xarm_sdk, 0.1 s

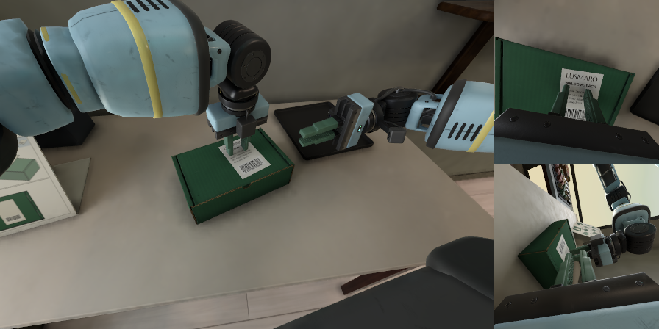R 493 -233 138, -1 99 -14, -1 14 99, 14. L 556 -98 91, 14 2 -99, 19 -98 1, 28. Base. Head -17 48. Camera 233 -23 397, 64 -20 -74, -29 -96 0
right.set_servo_cartesian([493.5, -233.1, 138.2, 97.9, 0.6, -179.6])
right.set_gripper_position(108)
left.set_servo_cartesian([556.5, -98.1, 90.7, 179.5, -8.1, 11.2])
left.set_gripper_position(216)
base.move(0.0, 0.0, 0.0)
head.move(-17.1, 48.1)

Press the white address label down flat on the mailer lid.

right.set_servo_cartesian([493.6, -233.0, 138.1, 97.9, 0.6, -179.6])
left.set_servo_cartesian([555.5, -97.8, 89.7, 179.5, -8.0, 11.2])
base.move(0.0, -0.1, 0.0)
head.move(-17.1, 47.9)
